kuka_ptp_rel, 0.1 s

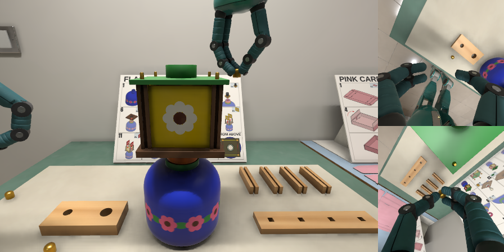R joints 122 46 -91 79 106 -87 9, 553 -91 289, 10 -8 -99, 66 75 0, 2, tips 0 -11 145, 12 9 146, -12 9 146. L joints 91 85 -72 122 -82 83 2, 401 272 184, -1 -1 -100, 57 -82 0, 50, tips 0 34 131, 12 -33 132, -12 -33 132. Torso joints 453. Base. Head 0 17. Camera 199 0 282, 96 0 -30, 0 -100 0

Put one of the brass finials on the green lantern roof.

R: PTP_REL {A1 0.95, A2 -1.74, A3 0.51, A4 -0.34, A5 0.37, A6 -0.79, A7 2.44}
R: GRIP(0.0)
L: GRIP(49.6)
